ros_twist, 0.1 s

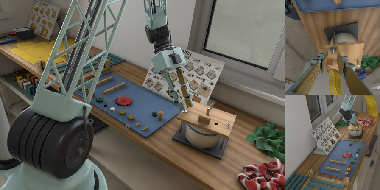R 618 -29 174, -13 -65 -75, 98 -20 0, 34. Base. Camera -148 -395 716, 67 53 -53, 65 -76 7

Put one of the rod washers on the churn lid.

twist: {linear: {x: -0.055, y: 0.075, z: 0.100}, angular: {x: 0.23, y: -0.04, z: -0.42}}
gripper: {position: 0.034}
cmd_vel: {linear: {x: 0.000, y: 0.000}, angular: {z: 0.00}}
